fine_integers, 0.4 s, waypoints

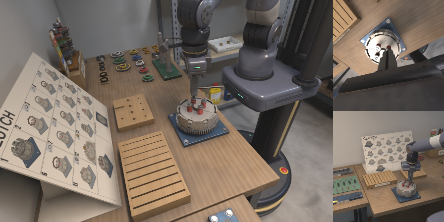R 418 161 1005, 1 0 -100, -28 -96 -1, 4. Base. Camera 635 631 1344, -20 -75 -63, -95 31 -8
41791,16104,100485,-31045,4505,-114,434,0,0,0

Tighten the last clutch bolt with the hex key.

41797,16094,100420,-25462,18292,-36,33,-2,-13,-1
